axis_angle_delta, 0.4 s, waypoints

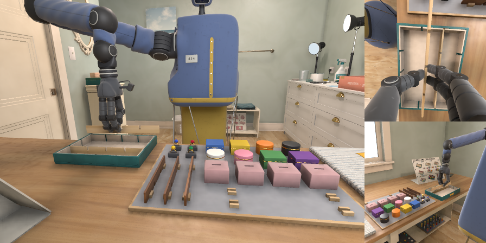R 590 -293 861, 0 3 -100, 100 1 0, 0, tips 0 -11 175, 15 11 177, -15 10 178. Base. Camera 1246 64 1059, -95 -15 -26, -15 99 -2

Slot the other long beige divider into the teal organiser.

position: -1.9 -4.1 -1.8; rotation: -0.80 0.60 0.00 0.6; thumb: 0.0 1.7 -0.8; index: 0.0 -1.6 -0.7; middle: 0.0 -1.5 -0.7
base: 0.0 0.0 0.0
